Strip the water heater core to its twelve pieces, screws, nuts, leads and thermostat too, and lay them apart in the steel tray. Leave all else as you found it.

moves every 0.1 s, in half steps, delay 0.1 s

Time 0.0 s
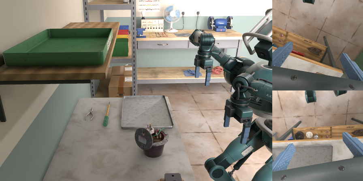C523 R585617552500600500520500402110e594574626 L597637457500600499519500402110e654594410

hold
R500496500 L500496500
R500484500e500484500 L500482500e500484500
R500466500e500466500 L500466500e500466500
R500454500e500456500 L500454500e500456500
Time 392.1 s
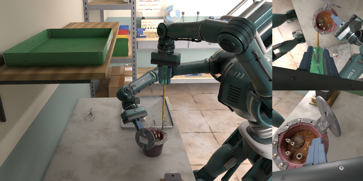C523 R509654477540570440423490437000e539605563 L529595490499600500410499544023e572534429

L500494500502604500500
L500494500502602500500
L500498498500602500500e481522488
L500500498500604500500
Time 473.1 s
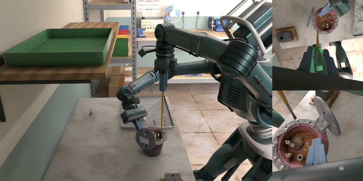C523 R508654477540570440423490437000e539605563 L526593471500600500544500590023e567547408

L500500498502602500500
L500500498500602502500
L498502499500602502500
L498502499502604500500e487520497
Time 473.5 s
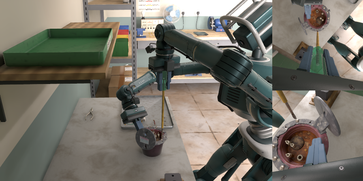C523 R508654477540570440423490437000e539605563 L527593470500600500594500533023e564552406

L498500499502604500500
L498500500500602502500
L498502500500594500500
L498502500500560500500
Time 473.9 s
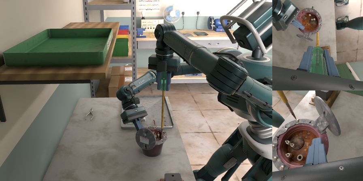C523 R508654477540570440423490437000e539605563 L526594470500600501590500456023e561557406

hold
hold
L498500500500500500500
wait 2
L498502500
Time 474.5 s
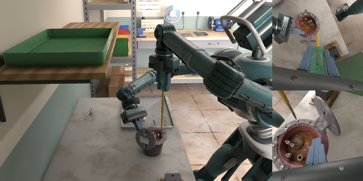C523 R508654477540570440423490437000e539605563 L526594470500600500575500434023e559559406

L499504502
hold
L500504500
L500508498
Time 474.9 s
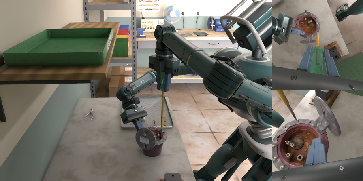C523 R508654477540570440423490437000e539605563 L526594471500600500575500434023e559559406

L498512499
L498512500500488500500
L498512500500476498500e504494499
L498512500500470498500
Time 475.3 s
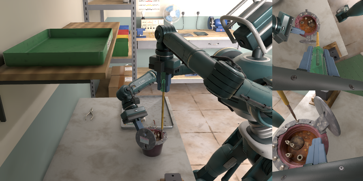C523 R509654477540570440423490437000e539605563 L526595470500600500579501439023e559559406

L498512500500472498500
L498512500500482498500
hold
hold
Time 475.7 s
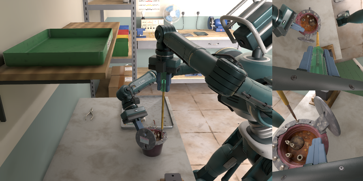C523 R509654477540570440423490437000e539605563 L526595471500600500588500452023e560557406

hold
L498512499500516500500
L498514499500530500500
L496518499500522498500
L496526499500508498500
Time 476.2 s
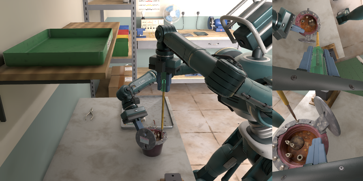C523 R509654477540570440423490437000e539605563 L527595471499600500582501442023e560558406

L498532499
L496538499
L496544499
L494548500
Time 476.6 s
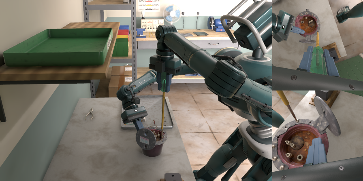C523 R509654477539570440423490437000e539605563 L527595470499600500580501440023e560559405

L494548500500494498500
L494548500501486498500
hold
hold
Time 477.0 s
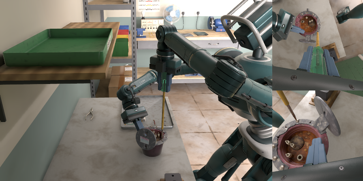C523 R509654477539570440423490437000e539605563 L527595470499600500582501443023e560559405

hold
L492550500499490496500
L492550500499482496500
L493550498501480498500
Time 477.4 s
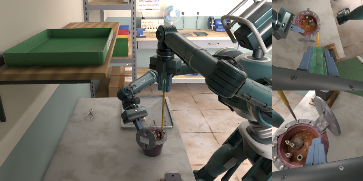C523 R509654477539570440423490437000e539605563 L527595471499600500585501448023e560558406

L493550498501480498500
L492550500499480496500
L492550500499480496500
L494550500500480498500
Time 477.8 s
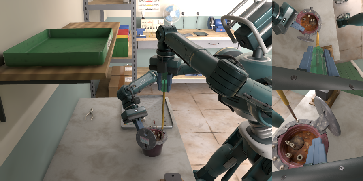C523 R509654477539570440423490437000e539605563 L527595470499600500591501458023e560558405

L493550498501480498500e500510492
L491550498501480496500
L492550500499482496500
L494550500500488498500
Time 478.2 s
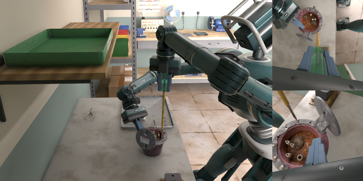C523 R509654477539570440423490437000e539606563 L527595470499600501596501472023e561557405

hold
hold
hold
L492544500
L492540500
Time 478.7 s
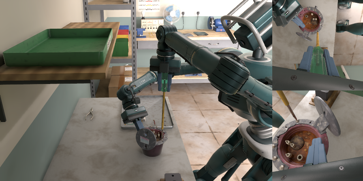C523 R509654477539570440423490438000e539606563 L527595470499600500597501477023e561556405

L493536498
L495534497500502498500
L495532497500512498500
L494532500500522498500
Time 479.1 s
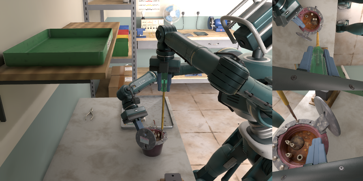C523 R509654477539570440423490437000e539606563 L527595470499600501597501477023e561556405

L494532500500528498500
L496532499500528498500
L496532499500528498500
L495532497500528498500
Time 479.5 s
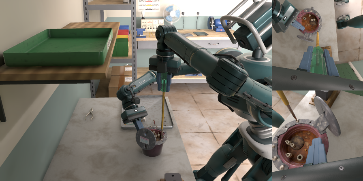C523 R509654477539570440423490437000e539606563 L527595470499600501591501459023e560558405

L493532498500528498500
L494532500500526498500
L494532500500516498500
L496532499
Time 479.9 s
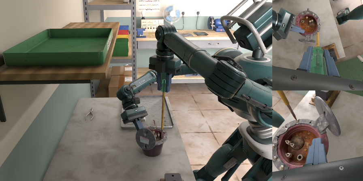C523 R509654477539570440423490437000e539605563 L527595470499600501581501442023e560559405

hold
L496532499500502498500
hold
L496526499
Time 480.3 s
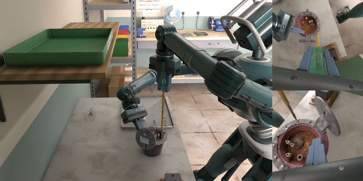C523 R509654477539570440423490437000e539605563 L527595470499600501580501440023e560559405

L496518499
L496508499
R499508502 L498500499
R497494505 L498490499
R497474511 L500478500e506482507
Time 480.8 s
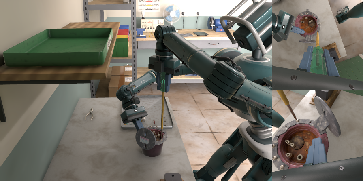C523 R508654477540570441423491437000e539605564 L526594470500600501580500440023e560559406

R499446521 L503470505500502502500
R504428534500504500500 L507468511503504503500
R514426546496510499500 L508478515510512508500
R524428554494516500500 L506492517517520512500
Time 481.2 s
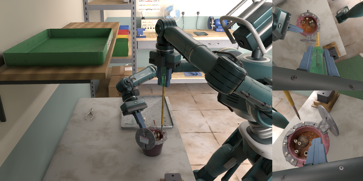C523 R509642483538570440421491439000e540599573 L527588472498600503578503437023e561556406

R531432558494518500500e534466595 L509500518520524514500
R535436559493518498500 L512504522522524513500
R536438561493520498500 L513508526522524513500
R534436562493520498500 L513510526520524514500
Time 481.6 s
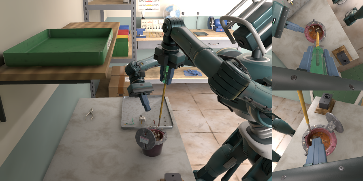C523 R515627496529566431413488452000e550592594 L529588476490598519564521426023e562560400

R534434560493518498500 L515512527520524514500
R536434555494518500500 L515514527522522513500
R540430544492520500500 L515514525522522513500
R543428531491522498500 L515512525520524514500
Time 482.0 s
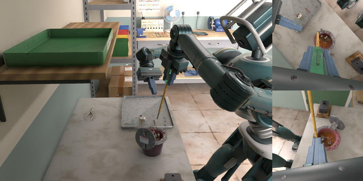C523 R523611509518562424407486467000e563588609 L532591482485592537547539421023e563567394

R540432504493522498500e541476531 L515512525520522514500
R534440481493520498500e525474516 L514510521519520512500
R527456467493516498500e509478504 L510508516515516509500
R520470464494512500500 L507506511510512508500
